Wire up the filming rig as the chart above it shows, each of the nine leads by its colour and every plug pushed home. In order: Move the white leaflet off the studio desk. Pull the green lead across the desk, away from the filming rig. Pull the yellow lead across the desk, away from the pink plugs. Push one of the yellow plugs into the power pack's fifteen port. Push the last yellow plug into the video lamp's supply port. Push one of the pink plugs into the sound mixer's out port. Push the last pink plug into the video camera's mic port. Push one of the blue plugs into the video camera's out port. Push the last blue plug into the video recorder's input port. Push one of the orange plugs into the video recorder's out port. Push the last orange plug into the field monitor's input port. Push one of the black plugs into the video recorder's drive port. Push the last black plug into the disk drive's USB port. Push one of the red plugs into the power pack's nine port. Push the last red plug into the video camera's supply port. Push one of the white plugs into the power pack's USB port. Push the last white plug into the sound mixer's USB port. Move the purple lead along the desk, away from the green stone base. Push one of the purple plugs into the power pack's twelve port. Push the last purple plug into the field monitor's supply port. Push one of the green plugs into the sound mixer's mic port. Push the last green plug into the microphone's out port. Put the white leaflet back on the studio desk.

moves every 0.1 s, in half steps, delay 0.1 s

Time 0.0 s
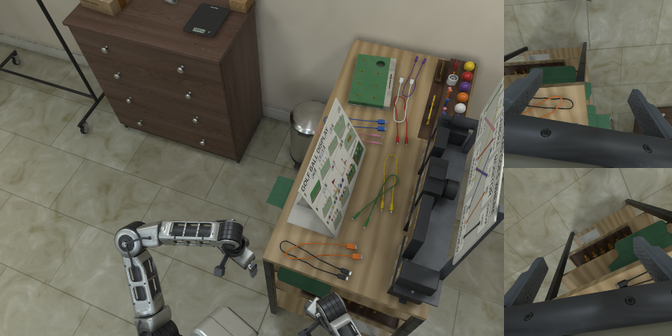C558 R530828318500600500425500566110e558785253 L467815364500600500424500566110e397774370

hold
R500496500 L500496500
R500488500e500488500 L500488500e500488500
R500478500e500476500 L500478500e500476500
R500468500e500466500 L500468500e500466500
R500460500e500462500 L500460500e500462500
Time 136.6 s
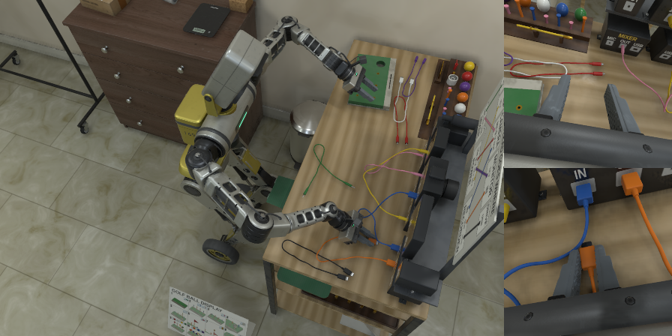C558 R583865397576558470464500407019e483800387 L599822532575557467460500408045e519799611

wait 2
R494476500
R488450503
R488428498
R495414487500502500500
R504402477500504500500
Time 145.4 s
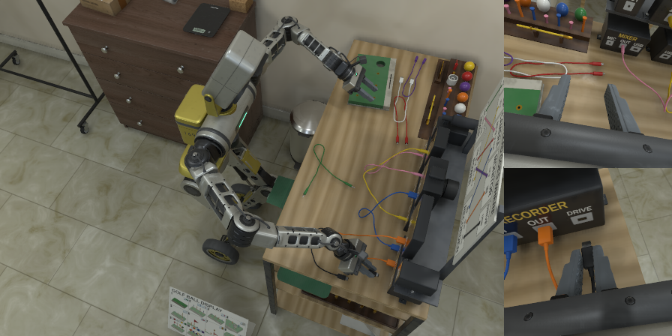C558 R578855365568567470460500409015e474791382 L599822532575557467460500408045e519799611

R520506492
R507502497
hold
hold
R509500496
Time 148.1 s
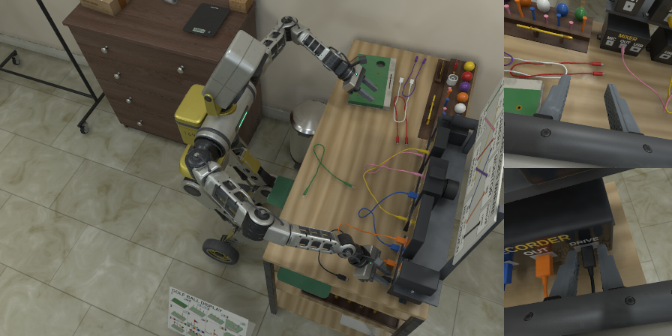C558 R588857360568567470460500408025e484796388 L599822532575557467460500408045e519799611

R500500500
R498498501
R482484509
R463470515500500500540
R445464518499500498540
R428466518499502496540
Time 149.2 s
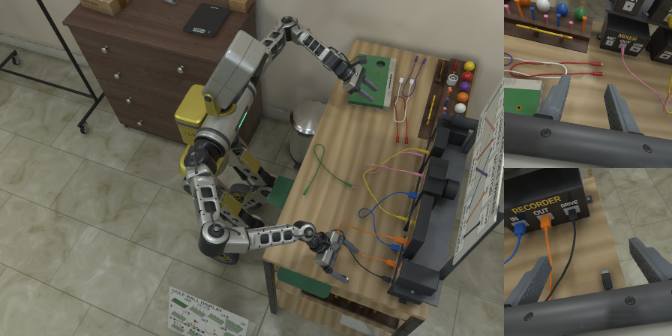C558 R555843368572560466457500410100e452787373 L599822532575557467460500408045e519799611

R438482512498502494500
R468492506
hold
hold
hold
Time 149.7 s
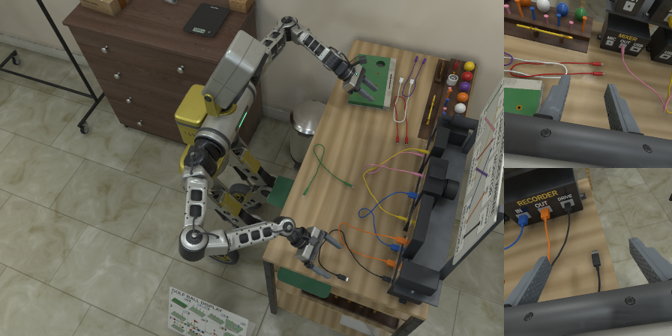C558 R544840370574557464456500410100e436790371 L599822532575557467460500408045e519799611

R510522494500500500460
R521548487500500500460
R532570483501500502460
R536580482500500500465
R527576487
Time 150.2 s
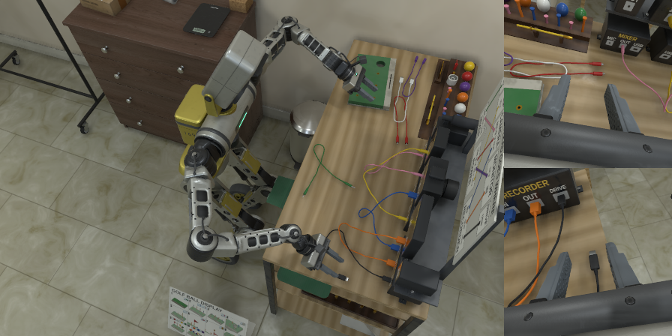C558 R550851367573558464456500410031e442792371 L599822532575557467460500408045e519799611

R516562491
R507544495
R502530499
R500514500
hold
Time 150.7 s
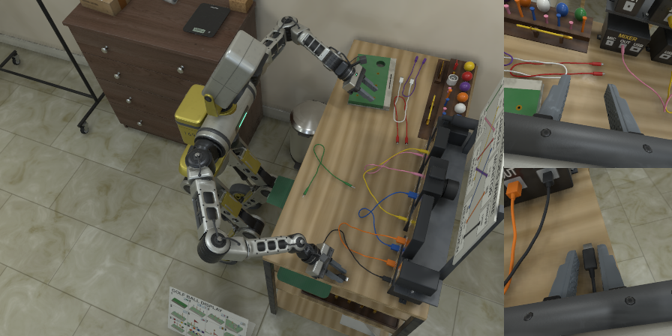C558 R553865366574557464456500410025e450799372 L599822532575557467460500408045e519799611

R500500500
R500500500500500500475
hold
hold
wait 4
R493474503e490480497 Le500500500
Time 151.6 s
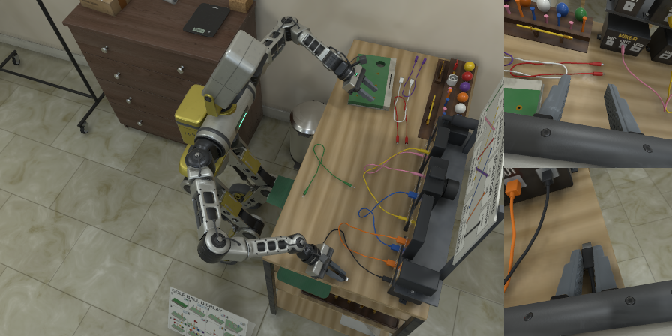C558 R553865366574557464456500410015e450799372 L599822532575557467460500408045e519799611

R490444506
R506424504501498502500
R531416496
R555406491500496500500
R569402490
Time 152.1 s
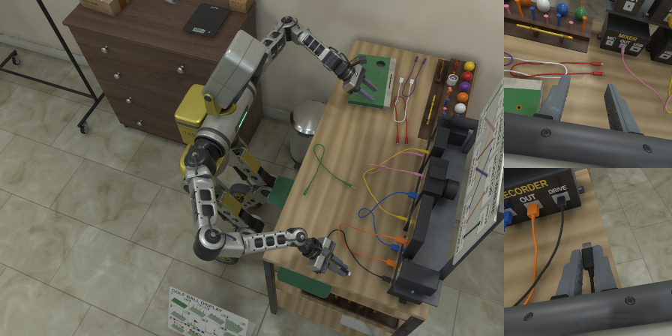C558 R555849366574558465457500410015e448791372 L599822532575557467460500408045e519799611

R573402488500496500500
R570410487
R561440486
R552472486499498498500
R546498482
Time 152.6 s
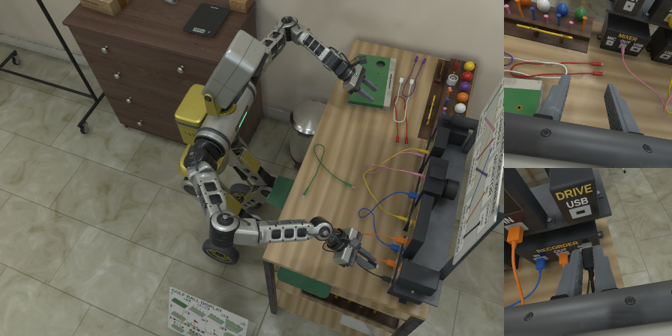C558 R573826363575558467460500408015e462779377 L599822532575557467460500408045e519799611

R540510482
R523510489e527498513
Re509496505
hold
hold
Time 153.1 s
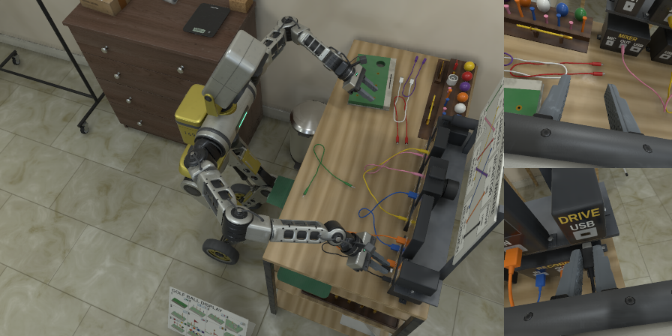C558 R582826359576557467460500408015e470780381 L599822532575557467460500408045e519799611

hold
hold
R509500496
R519500493
R519500493
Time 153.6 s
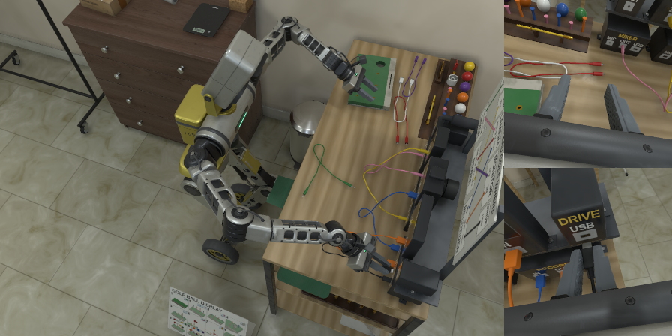C558 R583826359575557468460500408015e470780381 L599822532575557467460500408045e519799611

R515500494
R513500495
R515500494
R517500493
R517500493
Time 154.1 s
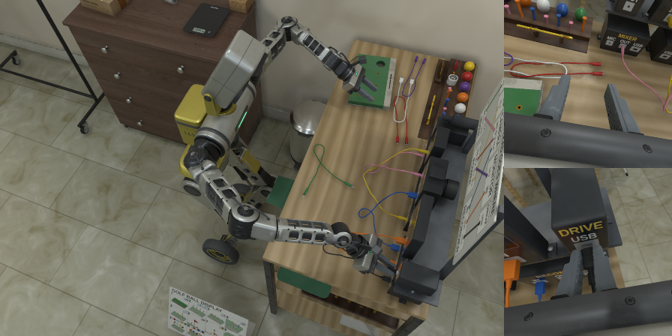C558 R586826357575558468460500408015e474782383 L599822532576557467460500408045e519799611

R515500494
hold
R507500497
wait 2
R502500499
R498500501
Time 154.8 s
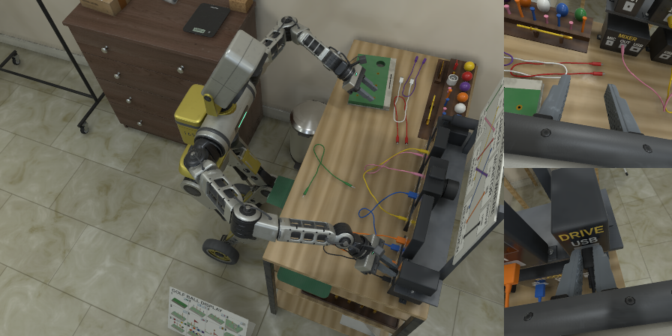C558 R587826357575558468460500408015e476782384 L599822532576557467460500408045e519799611

R496500501
hold
hold
R499500503501500502510 L516516487499502496530
L537534474496506489500
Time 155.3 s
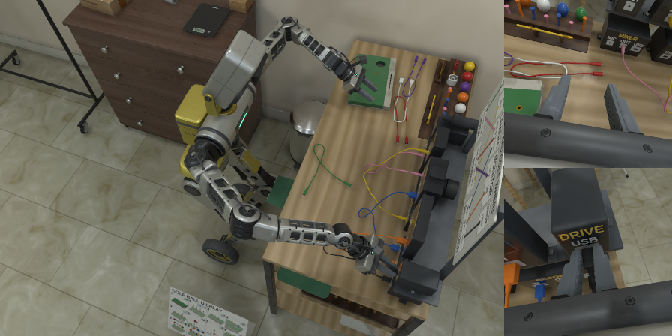C558 R587827357576557467460500408015e475782383 L599822532575557467460500408045e519799611

L551546467486516475500
R497498499500500500520 L554548463479526463500
R489490504 L542542470480528465500
R480482508 L526530479483528472500
R476478510 L519520482484526476500
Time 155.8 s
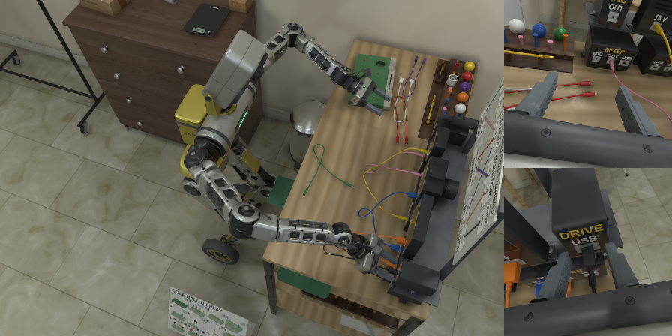C558 R586826358575557467460500408045e474781383 L612833524579534449446500416075e522806607

R467474515 L522526480486530482500
R449464523e446470483 L534536478492544490500e527544466
R433464537 L535534475501550497500e547524451
R424484558 L526530474516548509500e555492448
R421502572 L522524479530542516500e558472445
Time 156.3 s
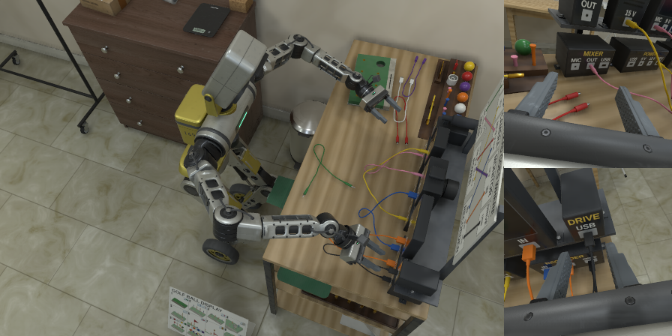C558 R574817363575557467460500408045e461775379 L620841518559518421420501440075e528816600

R417512584 L521520483540536519500e559460438
R416518592 L518520486544532519500
R414520592 L514512492538524515500
R421518587 L509508496526516511500
R436514571 L504504499513508506500
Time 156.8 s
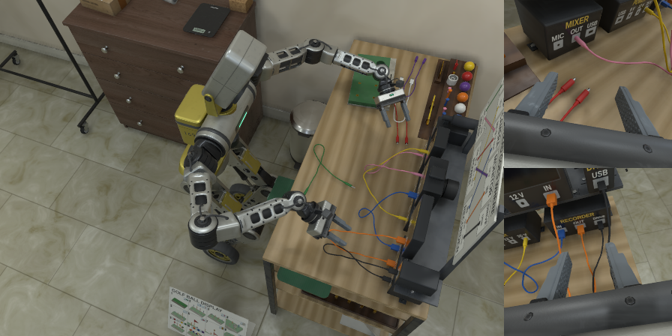C558 R551820386575557467460500408045e445776374 L625847514526552419404501470075e543807583

R456512547
R477506524
hold
hold
hold
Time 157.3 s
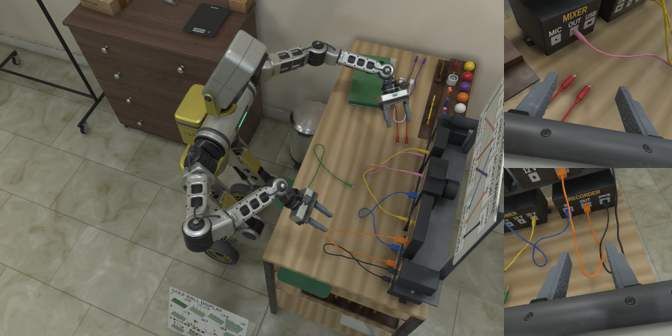C558 R541822397575557467460500408045e442778373 L625847513522558421403500474075e545806579

hold
L506526487500502500460
L509552473500502500460
L508566471500500500472
L506564478500500500500
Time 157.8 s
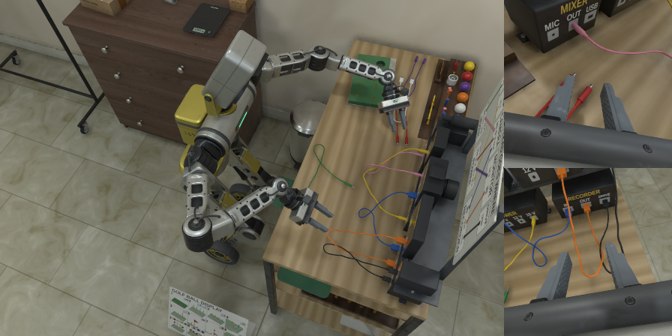C558 R541822397575557467460500408045e442778373 L626855510521558421403500475029e547809575

L504552488
R500502500 L502536495
L502518499
L500506500
hold
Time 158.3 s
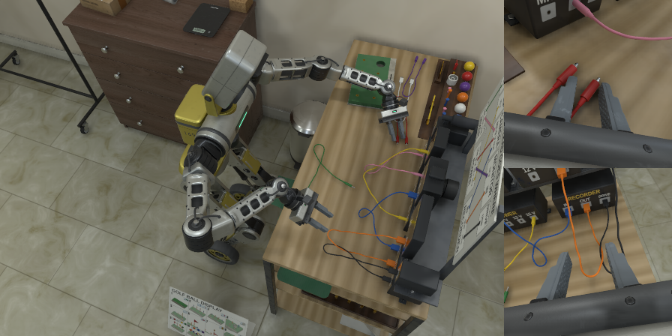C558 R541822397575557467460500408045e442778373 L627865507521558421403500475029e548815567

L500500500500500500471
hold
hold
hold
hold
hold
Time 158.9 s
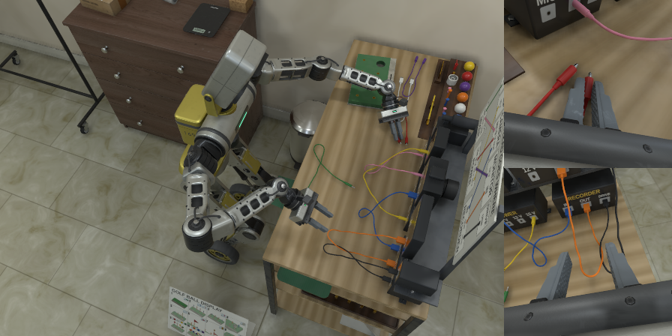C558 R541822397575557467460500408045e442778373 L627865507521557421403500475011e548815567

L498476501
L494452500500498500500
L475454497500494500500
L454474492500490500500
L438486490500488500500
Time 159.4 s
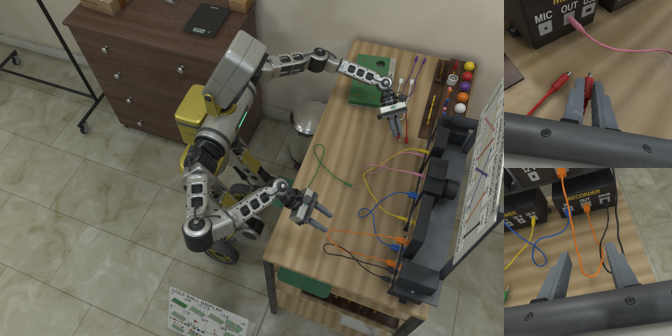C558 R541822397575557467460500408045e442778373 L623857507523558422404500472011e546811575

L422488488500486500500
L411492486500486500500
L412494485498486501500
L420496482498486501500e479454534
Re500500500 L431498482499488503500e488450518
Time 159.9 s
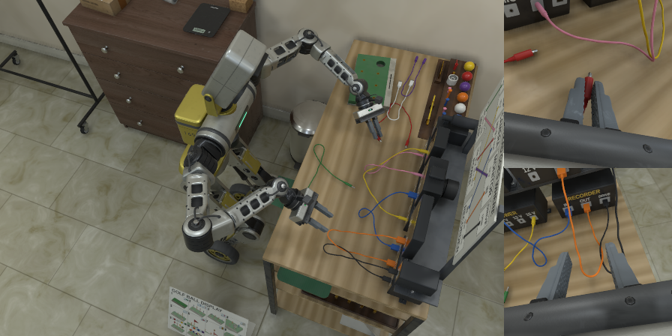C558 R541822397575557467460500408045e442778373 L602855504535558426409501458011e537803594

L446498483499490503500e494458507
L457500485501492502500e496478506
L461500483501494502500e495504509
L461500483500492500500
L454500477500490500500
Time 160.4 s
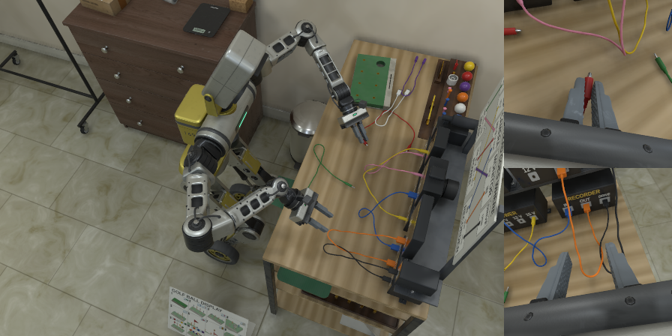C558 R541822397575557467460500408045e442778373 L589854500539558428412500452011e534796597

L442498463500488500500
L430498448500486500500
L423498431500484500500
L422496417497484499500
L421498409497484499500
